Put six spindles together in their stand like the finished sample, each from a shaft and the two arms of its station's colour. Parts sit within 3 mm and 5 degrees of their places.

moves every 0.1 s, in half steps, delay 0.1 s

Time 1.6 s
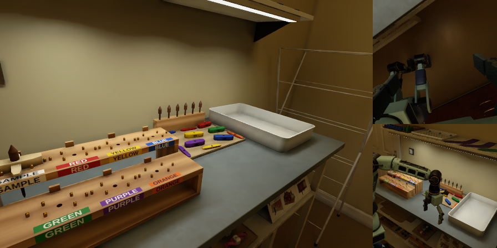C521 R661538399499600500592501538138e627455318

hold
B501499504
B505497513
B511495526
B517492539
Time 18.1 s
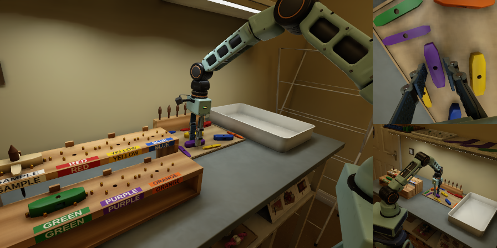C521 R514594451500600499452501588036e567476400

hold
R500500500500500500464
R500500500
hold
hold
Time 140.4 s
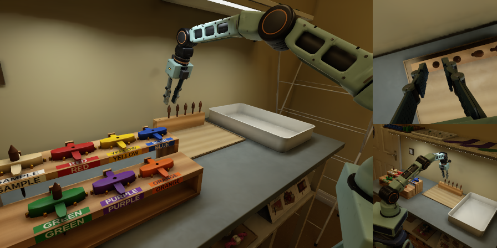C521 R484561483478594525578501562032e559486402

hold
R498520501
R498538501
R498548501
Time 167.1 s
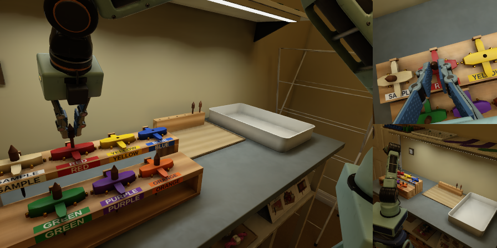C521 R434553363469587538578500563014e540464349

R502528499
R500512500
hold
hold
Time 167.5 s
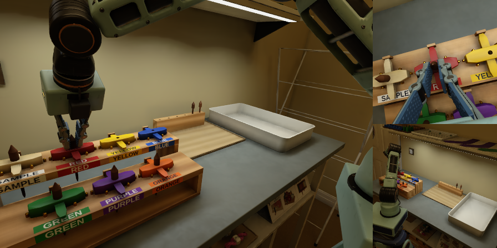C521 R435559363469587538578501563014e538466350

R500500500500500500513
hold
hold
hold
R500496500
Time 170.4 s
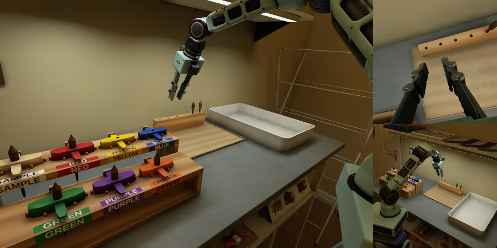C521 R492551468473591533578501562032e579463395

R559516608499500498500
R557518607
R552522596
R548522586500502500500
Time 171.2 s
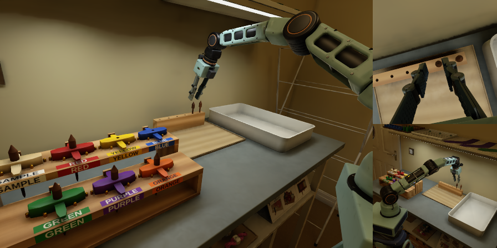C521 R512560506474592530578502562032e581487413

hold
hold
hold
hold
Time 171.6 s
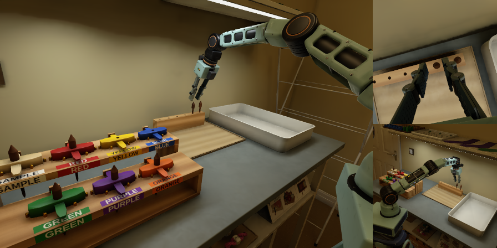C521 R513560506474592531578501562032e581488413

R500520500
R500538503
R500548503
R500542500e509514509
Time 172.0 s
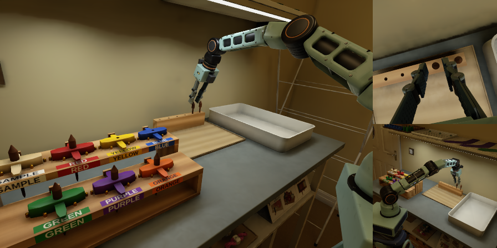C521 R513565507475592531578501562032e581489414

R500526500
hold
R500500500
R499500498500498500468
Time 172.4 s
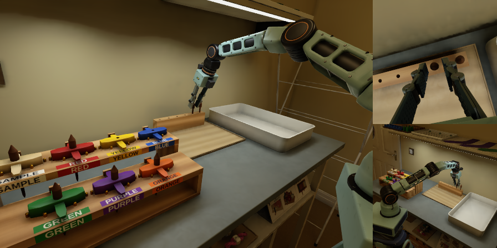C521 R513570507474592531578501562032e582491415

R500500500
R500500500500500500500
hold
hold
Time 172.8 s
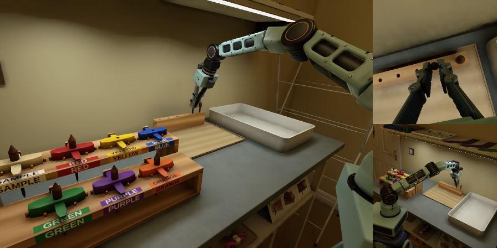C521 R513570507474592530578501563015e582491415

hold
hold
hold
R500478500
R500456500
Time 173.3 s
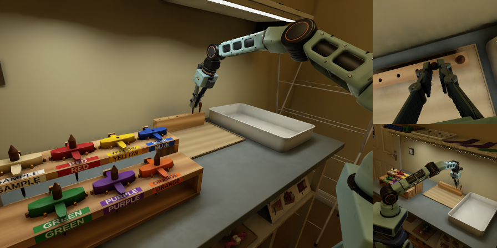C521 R513570506474592530578501563014e582491415

R502436499
R500432497
R500436500
R499448496
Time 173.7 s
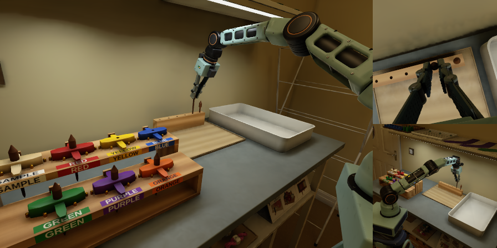C521 R513556506474592531578501563014e582487413

R494468477
R485486452
R477494420
R472498397e525420452
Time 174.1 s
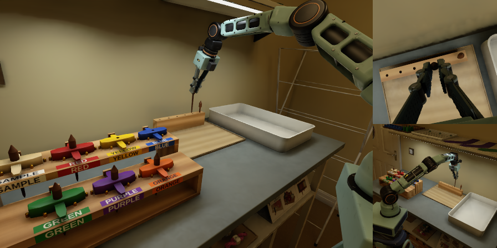C521 R510550499474592531578501563014e582480410

R468498385e516426447
R464498383e503436443
R463496384e495444445
R458490384e489450444
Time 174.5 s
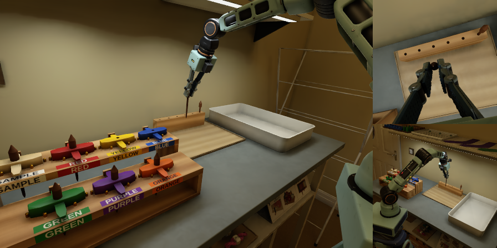C521 R503549474474591531578501562014e586463398

R455484390e485458445
R450478393e482466448
R448472394e481470450
R449470396e482474451
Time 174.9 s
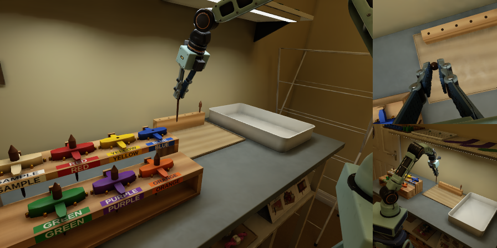C521 R493545450474592531578501562014e582453385

R449466396e482478454
R448462397500500500500e480482455
R445458397e480486458
R444458402
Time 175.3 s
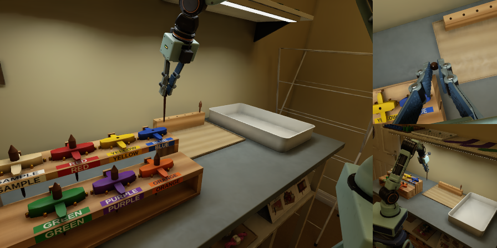C521 R482537427475592531578500562014e578448374

R444464402
R441472397
R441478395
R442484399
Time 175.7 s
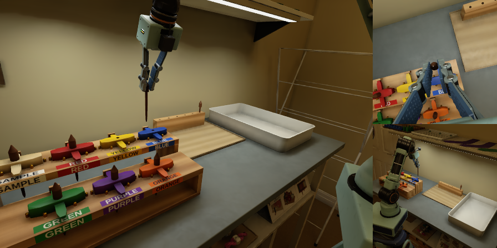C521 R471530407475592531578500562014e572447366

R446490405
R455496417e463514487
R464500437
R476506460
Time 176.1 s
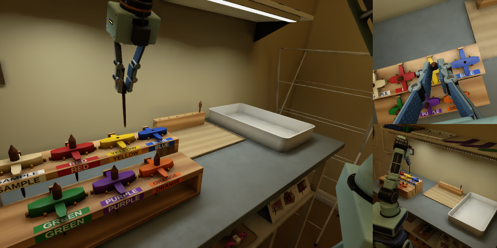C521 R458528385475592531578500562014e564449361

R489504481
R498502494
R500500500
hold
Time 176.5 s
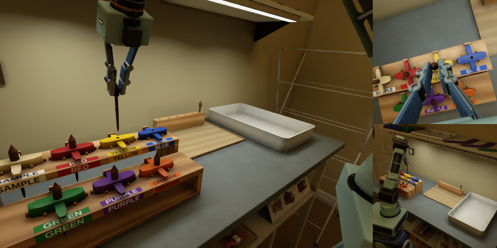C521 R456528381475592531578500562014e561450360

R500502500
R500516500
R498532501498500501500
R498540501
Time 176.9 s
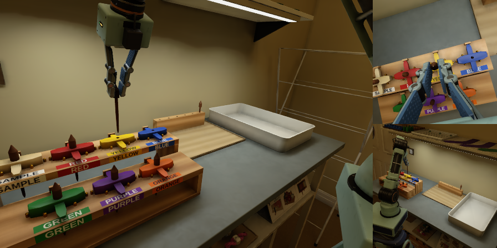C521 R456531381475592531578500562014e561450360

R500538500
R500536500
R500540500
R500554500
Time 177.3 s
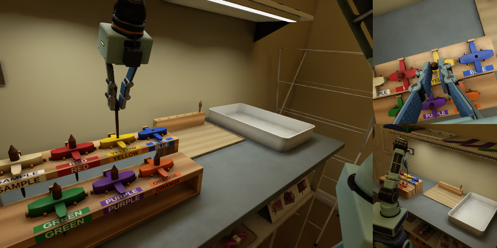C521 R456539381475592530578501562014e559451361

R500566500
R499568498
R500560497
R502544499
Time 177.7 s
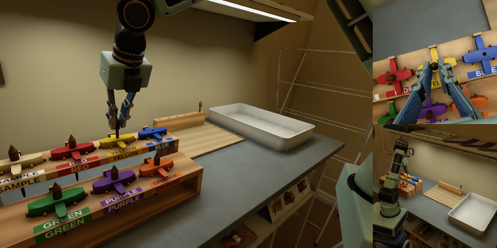C521 R456552381475592530578501562014e556454362

R500528500
R500514500
hold
hold
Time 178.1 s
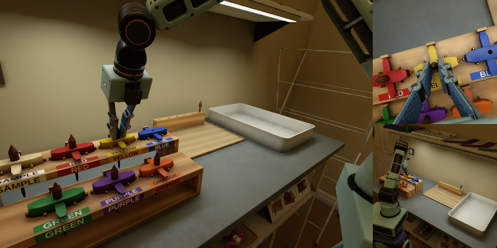C521 R456559381475592530578501562014e554456362

R502500499500500500513
hold
hold
hold
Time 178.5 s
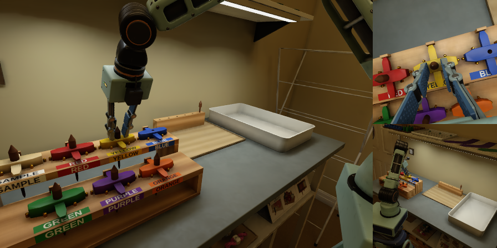C521 R456559381474592530578501562028e554456362

R498486501e503500508
R500460500
R502444503
R505438506
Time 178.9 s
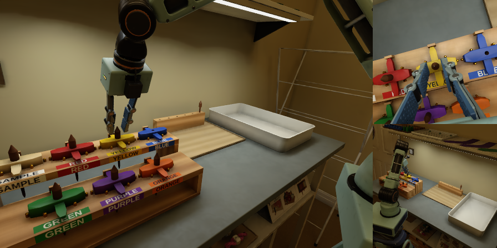C521 R456553381474592530578501562028e555455363

R513448528
R529466561500504500500
R544480589500506500504
R553492605503506500500
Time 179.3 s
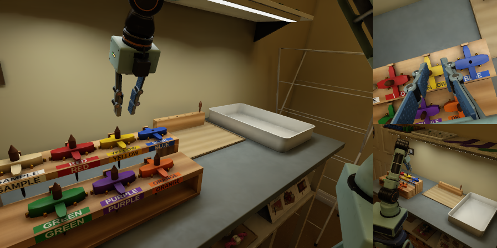C521 R461543390475592531579501561028e561451363

R554500609503506500500e538492529
R554506609503506500500e536498533
R555508613503506500500e533500533
R554510609504506502500e528502529
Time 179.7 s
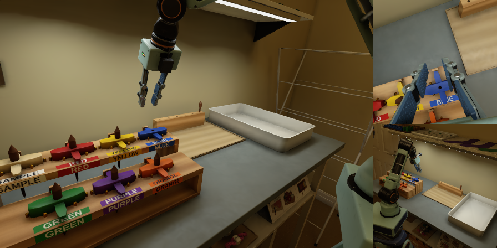C521 R473543414475591533582501558032e569449369

R556512608503506500500
R556514608503506500500
R555512611501508502500
R556514612503508500500
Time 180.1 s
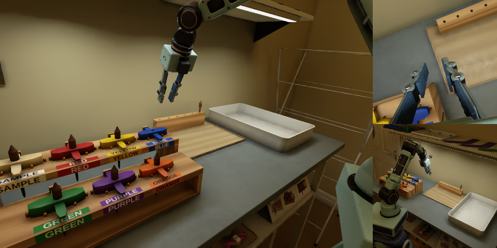C521 R483546435476590536584501554032e575450376

R554512612504506502500e522520544
R555514611504506502500e522524548
R555512611504506502500e521526546
R553512607503506500500e518530546
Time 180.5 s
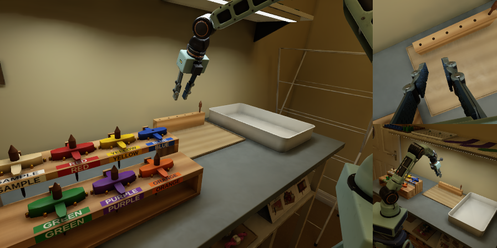C521 R497549463477589539587501550032e580455386

R553514607503508500500e517536547
R554516609504508502500
R555516611504506502500
R555518611504506502500
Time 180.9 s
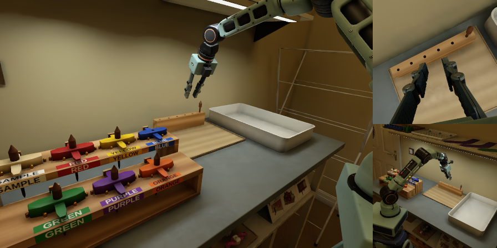C521 R507552484478589541589501546032e584463397

R553520605503506500500
R547522592503506500500
R537524575
R524524550504504502500
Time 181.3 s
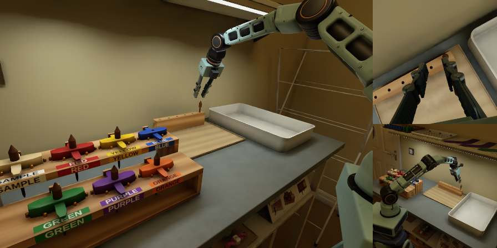C521 R519556506479588543591501542032e585476408

R513518528
hold
R501500502502500499500
hold
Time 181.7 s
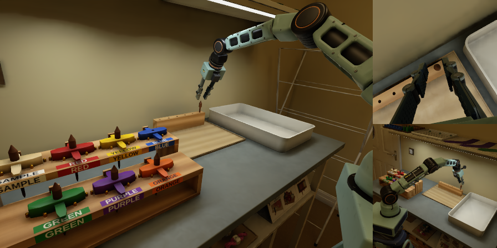C521 R522560514479587544592501540032e586481411

hold
hold
R500520500
R501540502
